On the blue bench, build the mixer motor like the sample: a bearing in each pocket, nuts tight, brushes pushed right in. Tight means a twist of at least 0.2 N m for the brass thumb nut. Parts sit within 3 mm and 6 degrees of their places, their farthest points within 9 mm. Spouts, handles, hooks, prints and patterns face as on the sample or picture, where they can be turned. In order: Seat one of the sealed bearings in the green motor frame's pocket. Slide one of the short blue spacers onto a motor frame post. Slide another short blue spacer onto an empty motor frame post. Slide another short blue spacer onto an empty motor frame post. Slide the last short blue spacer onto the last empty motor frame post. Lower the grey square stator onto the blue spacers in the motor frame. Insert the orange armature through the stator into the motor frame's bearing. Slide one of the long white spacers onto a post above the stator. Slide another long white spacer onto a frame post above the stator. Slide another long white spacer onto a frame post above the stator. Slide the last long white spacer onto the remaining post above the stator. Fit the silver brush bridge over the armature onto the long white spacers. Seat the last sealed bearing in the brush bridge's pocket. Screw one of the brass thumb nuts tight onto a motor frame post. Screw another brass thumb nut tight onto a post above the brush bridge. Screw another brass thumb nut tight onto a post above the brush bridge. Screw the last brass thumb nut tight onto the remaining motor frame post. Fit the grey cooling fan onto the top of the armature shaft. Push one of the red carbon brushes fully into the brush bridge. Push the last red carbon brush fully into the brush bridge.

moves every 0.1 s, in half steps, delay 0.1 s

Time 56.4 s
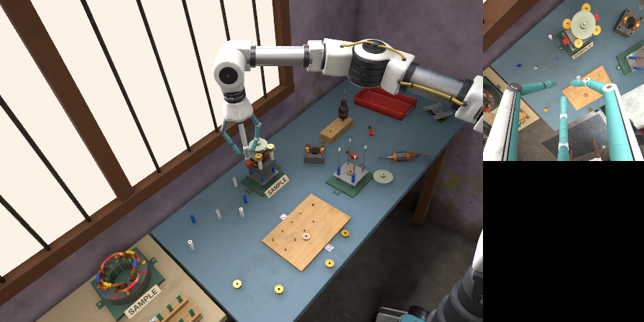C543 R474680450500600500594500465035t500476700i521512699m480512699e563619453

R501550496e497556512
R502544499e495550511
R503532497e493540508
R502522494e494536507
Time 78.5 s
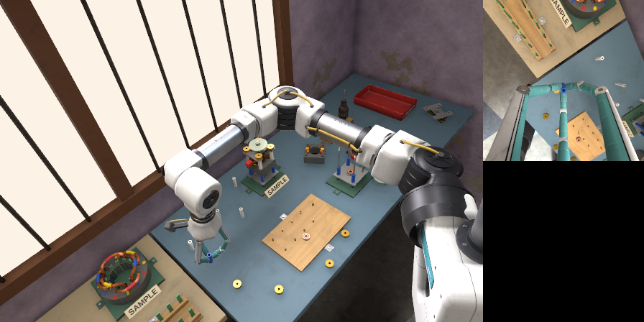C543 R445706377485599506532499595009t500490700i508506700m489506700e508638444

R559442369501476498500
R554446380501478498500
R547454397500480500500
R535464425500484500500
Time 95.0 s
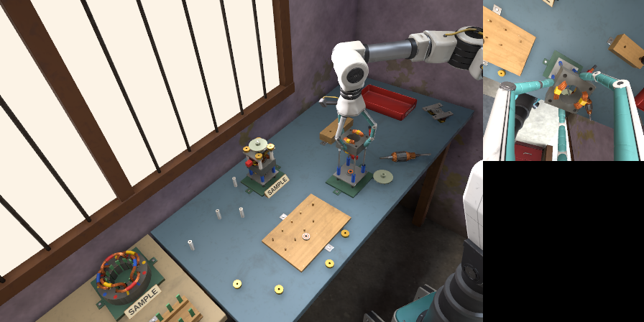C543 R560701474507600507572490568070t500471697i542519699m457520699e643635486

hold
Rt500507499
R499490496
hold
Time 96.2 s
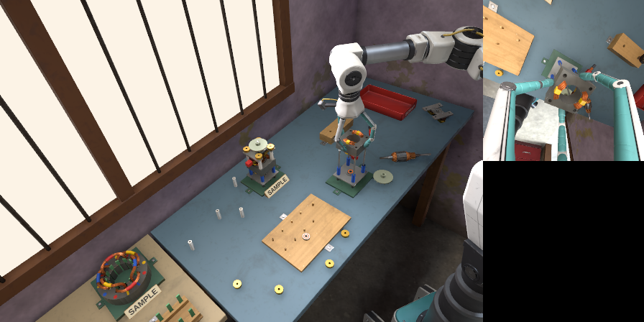C543 R560702474509599508572488568070t500471697i542519699m457520699e641635486

R499514496
R499514496
R499508496
hold
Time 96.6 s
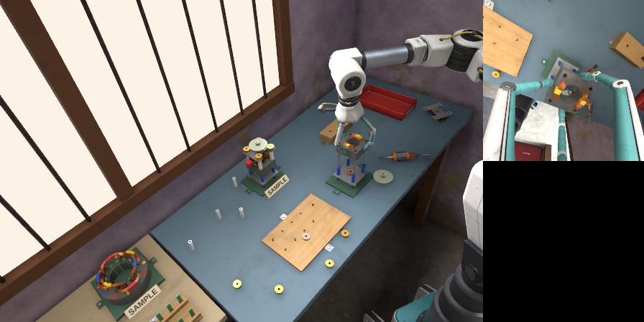C543 R560707474509599508572488568070t500471697i542519699m457520699e641637486

hold
hold
R499504496t500506499
R499522498
R499548496
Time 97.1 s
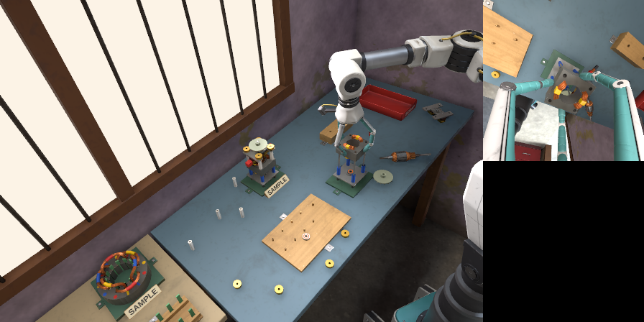C543 R560707474509599508572488568070t500471697i542519699m457520699e641638486

R499564498
R499568496
R499560496i435487477
R499542496
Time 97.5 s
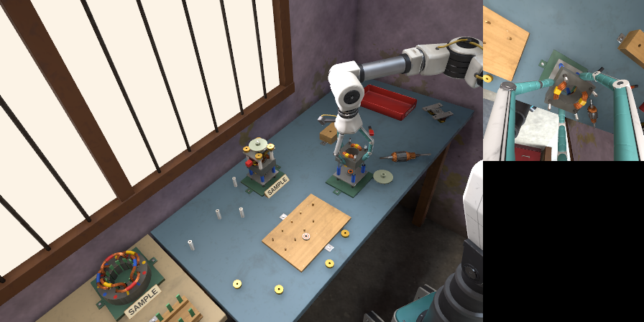C543 R560719474509599508572488568070t500471697i542519699m457520699e641644487

R499526496
hold
Rt500506499
R499494496m565487478
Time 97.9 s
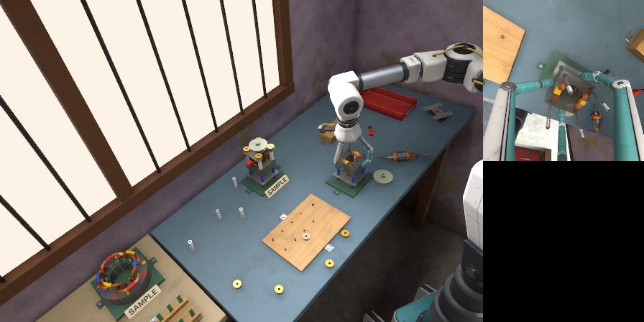C543 R560726474509599508572488568070t500471697i542519699m457520699e640647487

hold
Rt500505499
R501500498500500500500t500504499i450483485m551483485
R501498498t500501500i483496498m518496498
R499494498t500499500i500501500m500501500
R499482496i501502500m499502500
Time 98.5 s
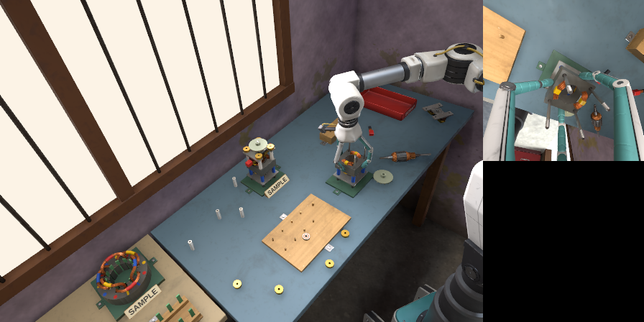C543 R560726474508599508572489568071t500469698i543519699m456520699e641647487

R499468498t500499500i501502500m499502500
R499444498t500498500i501502500m499502500
R499428498t500492500i503504500m496504500
R499418498t500481501i507507500m492507500
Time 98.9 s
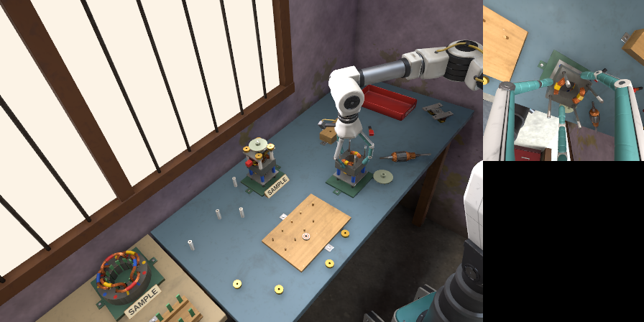C543 R560720474509599508572488568076t500468698i545521699m454522699e641645487

R499420496t500476502i511510500m489509500
R501434498t500477501i513510500m487510500
R499452498t500484501i510508500m490508500
R501474498i504504500m496504500
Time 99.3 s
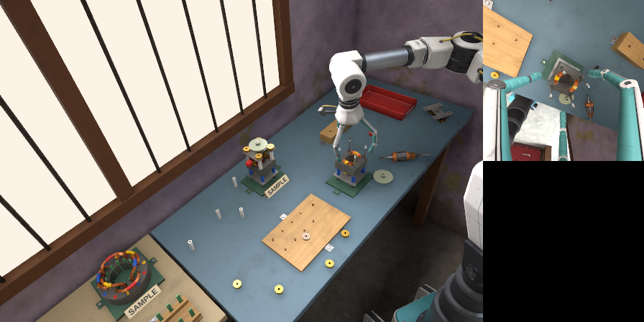C543 R560707474509599508572488568118t500439699i559533699m440533699e641638486

R499488498i499501500m501500500
Ri497499500m503499500
Ri497498500m504498500
hold
R501498498t500502500i498499500
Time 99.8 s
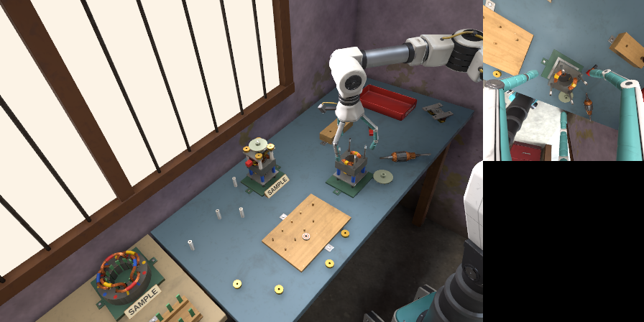C543 R560705474509599508572488568121t500434700i558534699m442534699e641637486

R512492501499504502500t500507500i493496500m506496500
R530486505499510504500t500511500i489494500m511494500
R557480513500518508500t500511500i489494500m511494500
R582478520499524512500t500511500i489494500m511494500
R609484528499532516500t500512500i490494500m511494500e636502526
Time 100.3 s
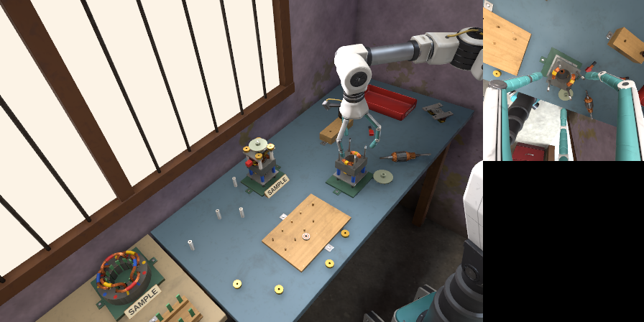C543 R565704475507599507576490565098t500445700i548528699m452528699e647636488

R626492533497538518500t500512500i490494500m510494500e667508520
R636510534497542518500t500512500i490494500m510494500
R638526534495542517500t500512500i490494500m510494500
R630550532493540517500t500513500i490494500m510494500
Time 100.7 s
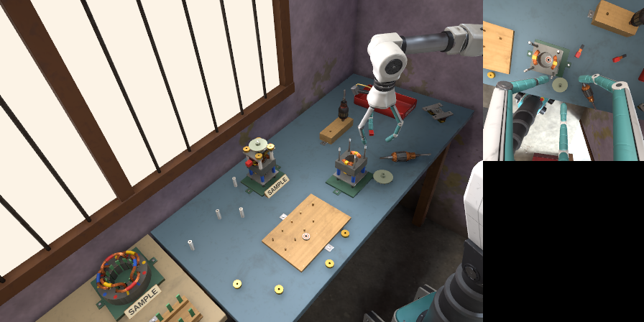C543 R585702480497600506588500547069t500460700i535521699m464521699e674637491

R623568530491538516500t500513500i490494500m510494500
R617580528492538514500t500506500i490494500m510494500
R615584528492536514500t500506500i496498500m504498500
R611584527492534514500i496498500m504498500
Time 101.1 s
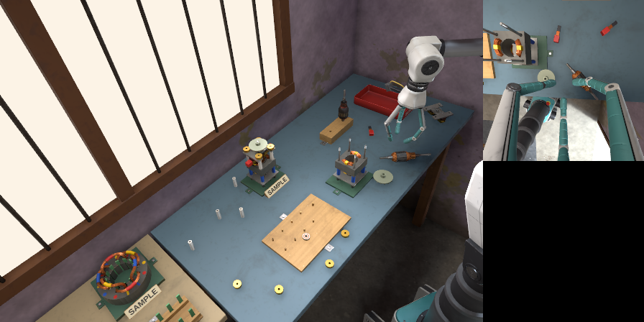C543 R606713486488599503596511525039t500476700i523513699m477513699e704647487

R609582526492532514500t500505499i496497499m504498499
R598574523492530512500t500510497i487492496m513492496
R582562520495526509500t500501500i499499500m501499500e595518434
R559546513496520507500t500496501
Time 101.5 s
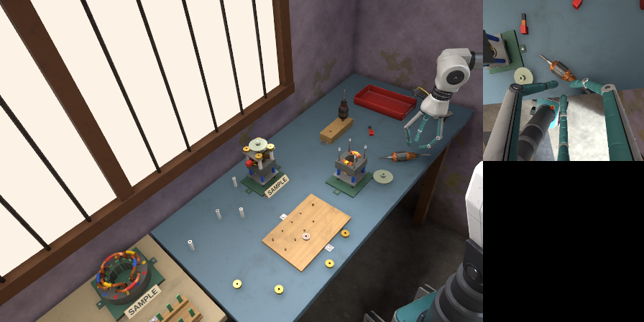C543 R625728491479598501598521504023t500482699i515509698m484509698e727655475

R539530509499512504500i506504502
R520516504499506502500
hold
hold
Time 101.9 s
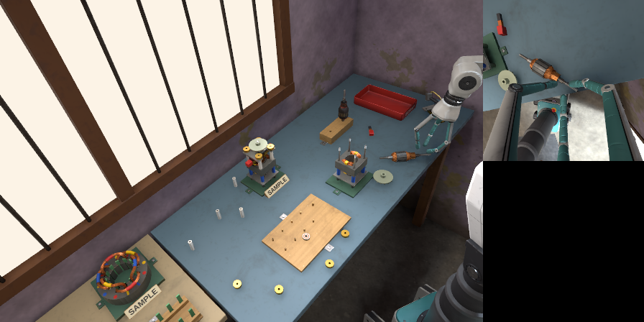C543 R634735493476597502597524494029t500479700i518510699m482510699e736657468

R499496498500500500500
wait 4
R499498498
hold
hold
Rt500487501i501500500m499501500
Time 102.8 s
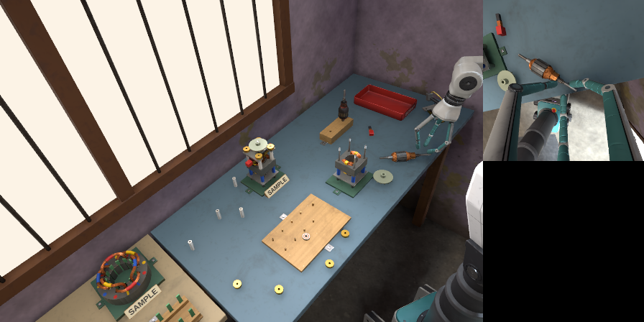C543 R634735493476597502597524494030t500479700i518511699m482510699e736657468

Rt500482503
Rt500482502
Rt500481501
Rt500481500
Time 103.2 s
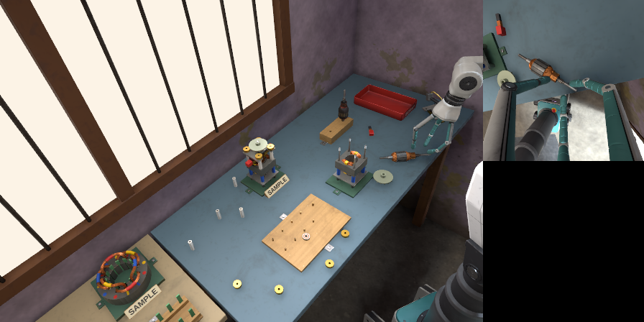C543 R634735493476597502597524494044t500459702i519511699m481511699e736657468

Rt500481500
Rt500481499
Rt500481498
Rt500481497
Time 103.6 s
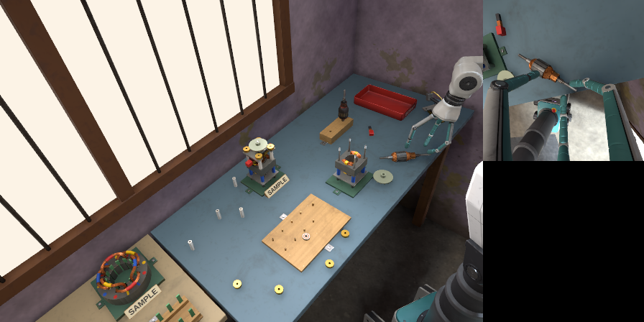C543 R634735493476597502597524494061t500433702i519511699m481511699e736657468

Rt500481496
Rt500482495
Rt500486496
Rt500490498
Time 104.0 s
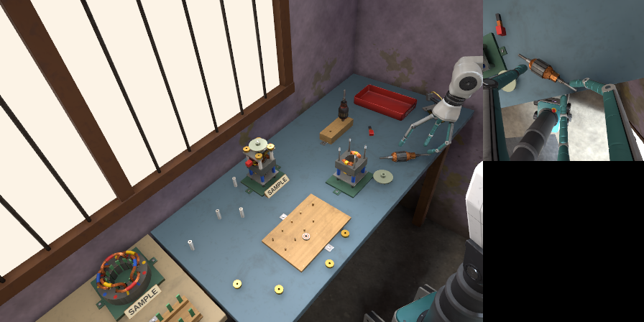C543 R634735493476597502597524494078t500408696i519511699m481511699e736657468

R499500498t500490498
R496510499500498500500t500490498
R494524500t500490497
R494540500t500490497
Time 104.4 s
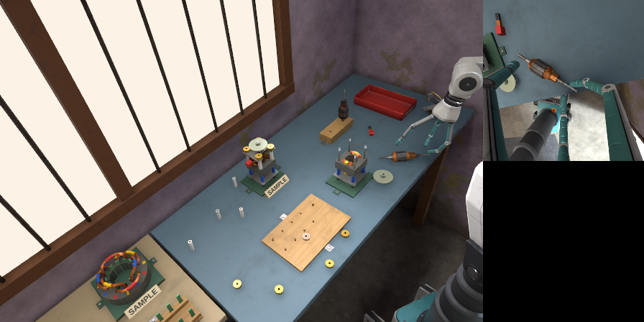C543 R634736494476597501597524495087t500394693i519511699m481511699e736657468

R496548501500498500500t500490497
R498546499t500491497
R499536498t500492497
R499522496
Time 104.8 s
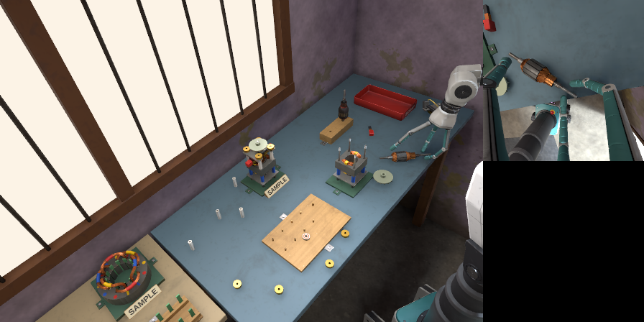C543 R633744494476597501597524496096t500381689i519511699m481511699e735660469

Rt500498499
hold
hold
Ri489494500m512493500
Ri487493500m513492500
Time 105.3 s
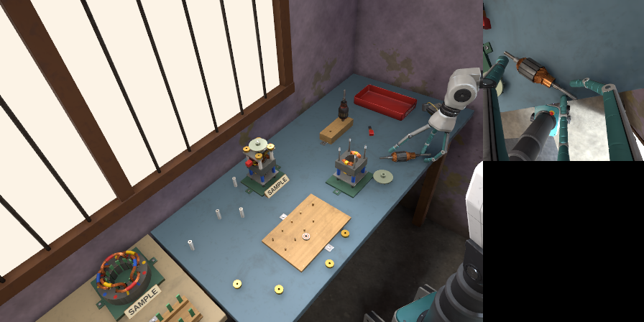C543 R633746494476597501597524496098t500378688i519511699m481511699e735661469

Rm511493500
Ri495497500
hold
hold
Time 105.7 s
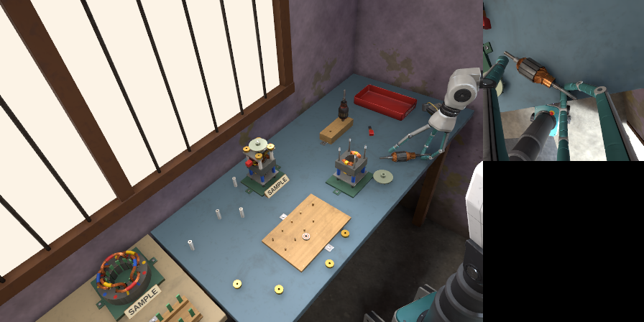C543 R633746494476597501597524496078t500378688i506503699m494503699e735661469

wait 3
R498488499501500498500
R496476499
R492462498499500496500
R490454497499500496500i499500500m502500500
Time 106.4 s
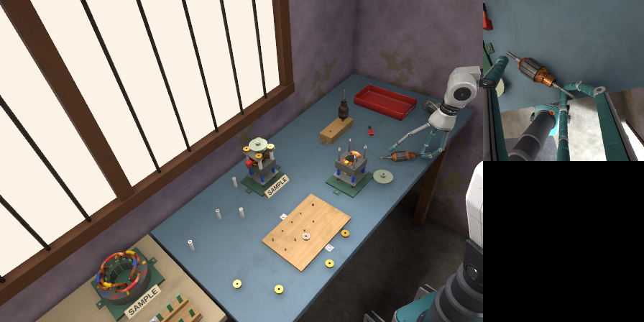C543 R633744494477597501597523496078t500378688i506503700m494503700e735660469

R486444498500500494500i498500500
R480442498i497499499
R475440499500500494500m503500500e477476520
R473442498i496498498m503499499
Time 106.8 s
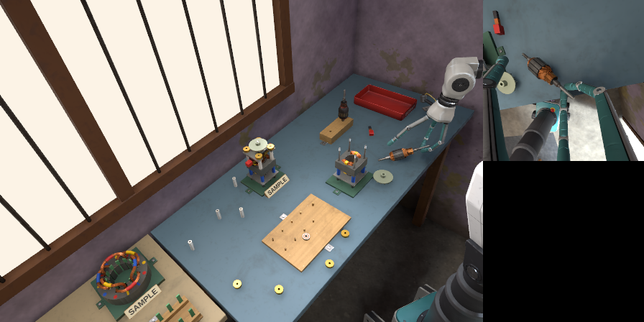C543 R631735494479598501598521496078t500378688i506504700m494504700e732658471

R469442499500500494500i495497498m504498498
R465444498i495497497m504498497
R461446499501500496500i495497497m503497497
R459450498501500496500i497498498
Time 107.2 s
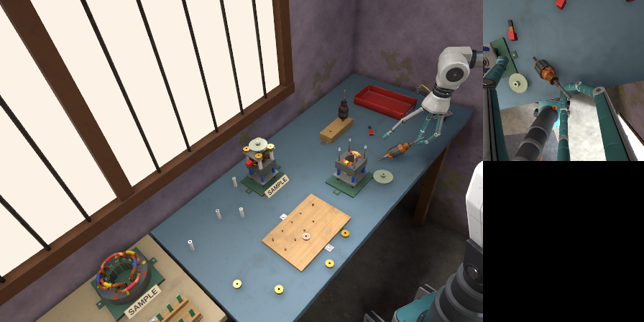C543 R626726494482598500598518495076t500378688i504502699m495503699e726654476

R455454497499500496500i499500500m501500500
R452456500499500496500i501501501m501501501
R450460500500500494500
R448464499i500501500
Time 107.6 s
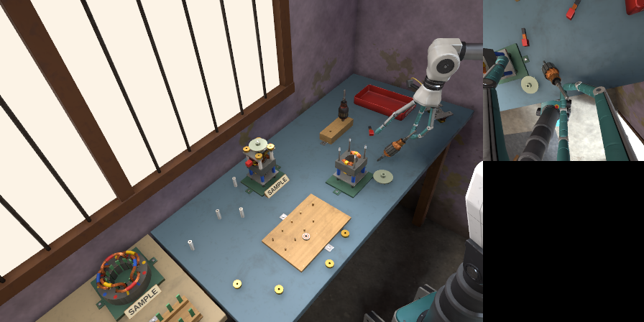C543 R618718495485599500599515495078t500378688i505503699m494504700e718651481

R446468499501500496500i500501500m502498499
R446472499501500496500m503497498
R448476499501500496500m503496498
R452480500501500496500m503496498e449482516
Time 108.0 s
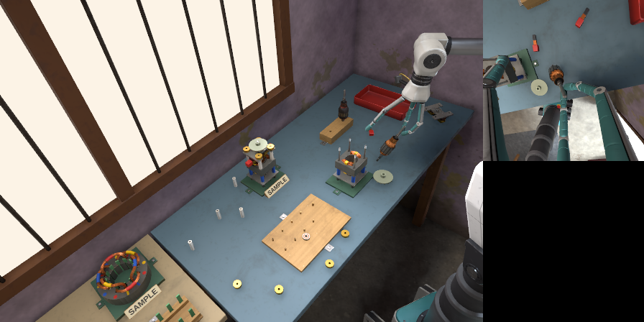C543 R610713495488599500599512496078t500378688i506504699m495503699e707648486

R463486499
R473490498501500498500m501499500
R484494497i499499500m499501501
Rm499502501
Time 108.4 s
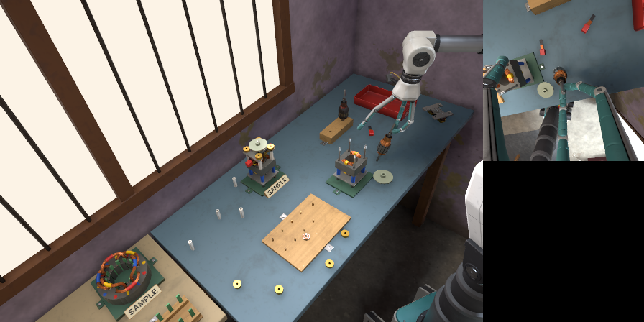C543 R603711495490599501599510496077t500378688i506504700m496501699e699646488

Rm499502501
hold
hold
Rt500517509i501500500
Rt500519509
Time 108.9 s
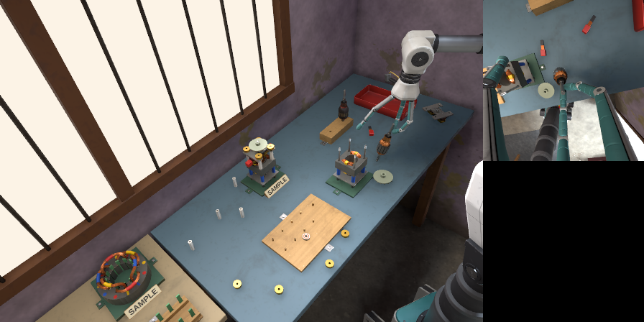C543 R603711495489599501599511496077t500379688i506504700m494503700e699645489

Rt500524511
Rt500529510i498499500
Rt500530508i497497499
Rt500530506i496496498
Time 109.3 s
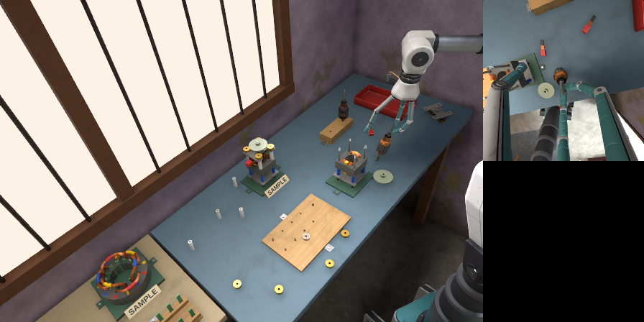C543 R603711495489599501599511496054t500415704i506504700m494503700e699645489

Rt500530504
Rt500530502i499499500
Rt500530499i500501500
Rt500526497
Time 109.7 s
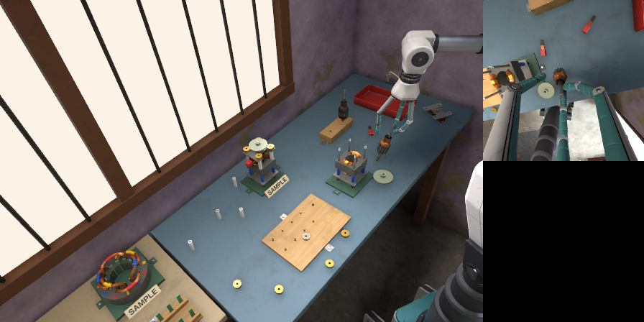C543 R603711495489599501599511496026t500455708i505502699m494503700e699645489

Rt500521496i500501500m501500499
Rt500516495
Rt500513494
Rt500516496i498499500m503498500
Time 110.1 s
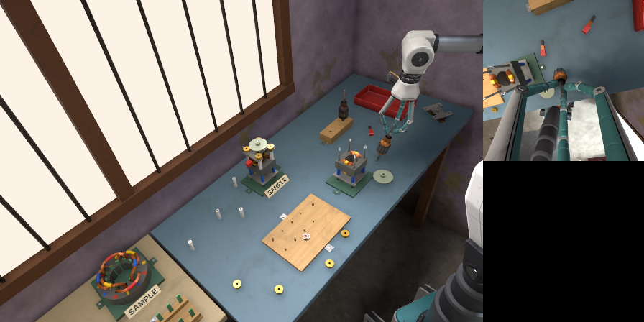C543 R603711495489599501599511496008t500483703i506503699m494504700e699645489

Rt500511498i496498500m504497500
R499496498t500505498i495496498m506495498
Rt500509495i485490492m515488491
Rt500516492i478486488m522484487
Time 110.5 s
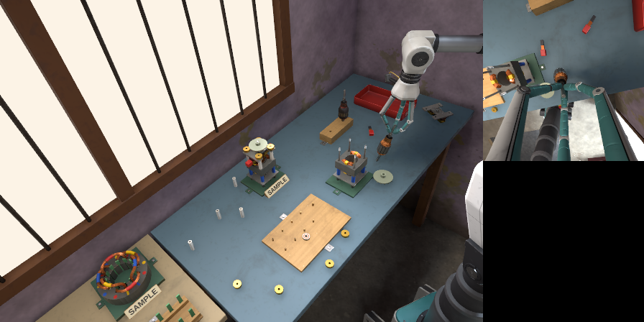C543 R603711495489599501599511496004t500489701i505503700m495505700e699645489

Rt500513494i484491492m516489491
R499494496t500513495i486493493m514490493
R499482496m514489493
R499468496i485493493
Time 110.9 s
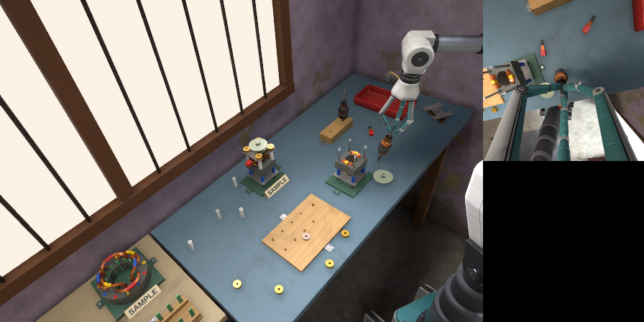C543 R603711495490599501599510496002t500489699i504502699m496504699e699645489

R493446494
R486430492i483493493m516488492
R469412485501500498500t500515495i481492491m518486490
R451400475499500496500t500517494i479491490m520485489
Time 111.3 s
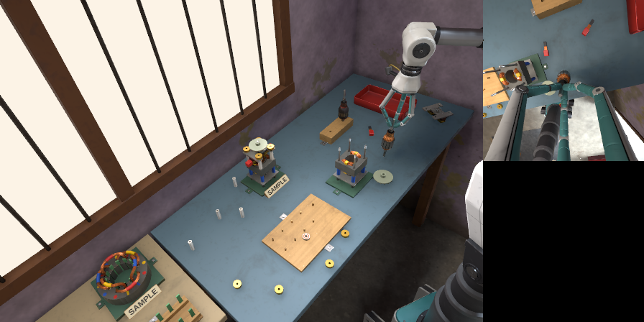C543 R602702495489599501599511496001t500489699i504502699m496504699e697642489

R439394467500500494500i478491489m521484488
R430390463500500494500
R428390462
R428390462499500496500
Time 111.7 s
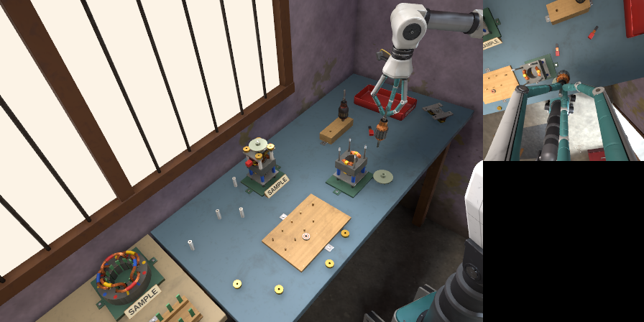C543 R591684490493600500600507496001t500490699i503502698m496504699e685633490

R430390463500500494500e413426483
R426394461500500494500e417410471
R415426456502500494500e405422468
R404466451502500494500i477492490e400456472
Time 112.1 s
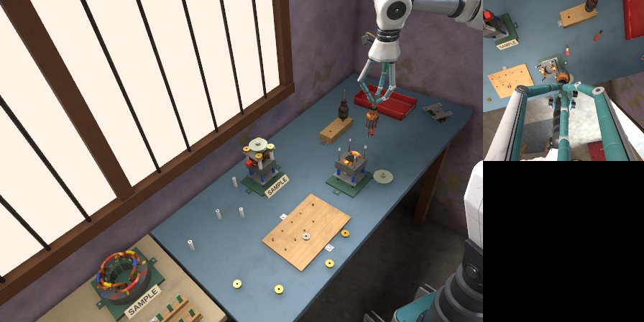C543 R579666484496600500600504496001t500490699i503502698m496504699e669620487

R411526455500500494500e406498485
R429568466e432524497
R460594480501500498500
R484598489
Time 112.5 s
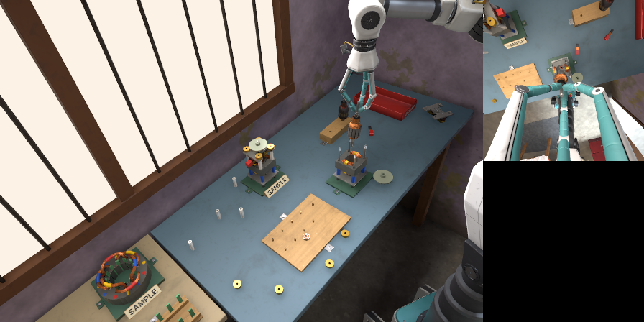C543 R564671477500600500600500495001t500490699i503502699m495504699e652616484

R498590493
R501576496
R499556496i477493489m521483488
R499538496500500500500
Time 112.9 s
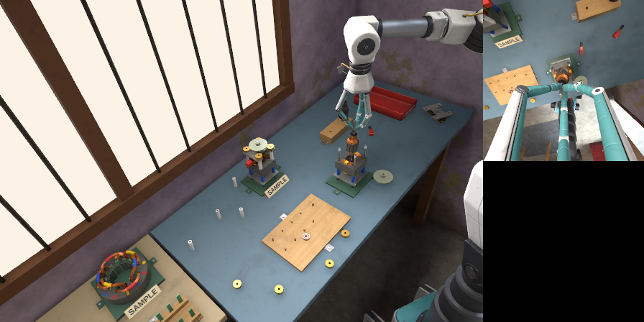C543 R564687477500600500600500496001t500490699i503502699m495504699e652624486

R499518496t500516495i480488490
R499506498
R499498498
Ri480490489m522484487
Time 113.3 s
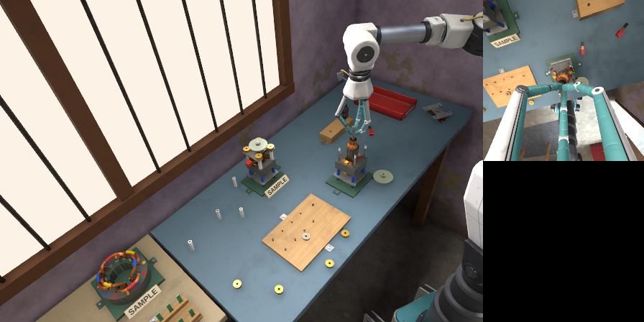C543 R564691476500600500600500496001t500489700i503501699m495503699e652626487

hold
Rt500517494i479491490
hold
hold
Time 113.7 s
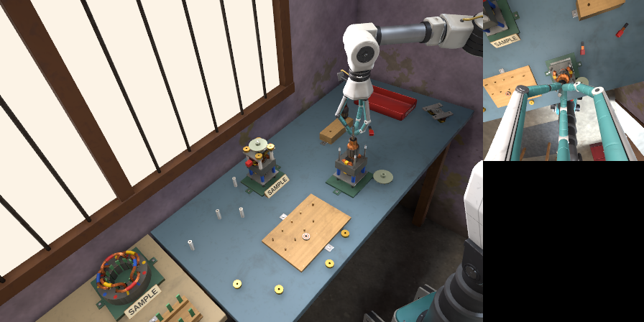C543 R564691476500600500600500496000t500489700i503501698m495503699e652626487

hold
R501510498
R502524501i478492490
R503534503
